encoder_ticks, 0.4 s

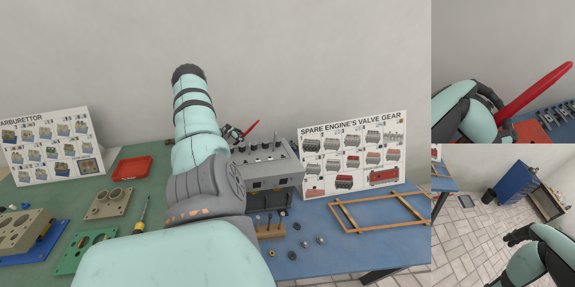R joints 120 106 -104 124 105 -62 50, 455 -326 1074, 0 0 -100, 98 21 0, 81, tips 13 -10 103, 18 89 104, 3 90 105. L joints 34 111 -112 94 93 58 75, 266 689 858, 80 -25 -55, -23 -97 11, 4, tips 15 -27 90, 16 -50 90, 5 -38 52. Torso joints 230. Base. Head 80 39. Camera 81 85 1364, 5 77 -64, 97 -18 -14
3410,3253,864,3462,3248,1340,2618,81,13,-10,103,18,89,104,3,90,105,2438,3306,776,3114,3106,2704,2897,4,15,-27,90,16,-50,90,5,-38,52,230,0,0,2048,2953,2487

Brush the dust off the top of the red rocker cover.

3409,3252,864,3461,3248,1341,2618,81,13,-10,103,18,89,104,3,89,105,2334,3308,706,3110,3077,2830,2923,0,18,-46,78,18,-33,80,5,-38,52,230,0,0,2048,2953,2487
